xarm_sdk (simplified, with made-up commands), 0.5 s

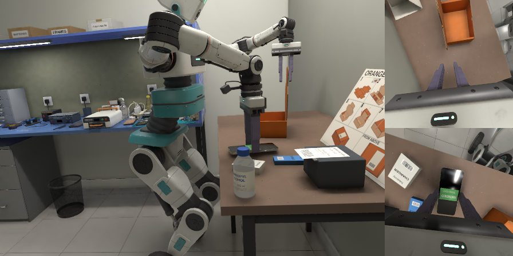R 397 -283 27, 0 0 -100, -36 93 0, 66. L 505 198 202, -2 -27 -96, -100 -1 2, 30. Base. Camera 492 -1135 303, -32 92 -23, 95 31 -8
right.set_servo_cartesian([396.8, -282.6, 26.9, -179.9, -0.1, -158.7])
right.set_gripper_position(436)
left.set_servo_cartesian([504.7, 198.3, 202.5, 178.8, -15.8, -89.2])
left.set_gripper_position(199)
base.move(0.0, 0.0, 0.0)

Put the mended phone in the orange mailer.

right.set_servo_cartesian([398.6, -254.6, 113.6, -181.1, 0.1, -190.4])
right.set_gripper_position(396)
left.set_servo_cartesian([504.5, 198.4, 202.6, 178.9, -15.8, -89.2])
base.move(0.0, 0.1, 0.0)
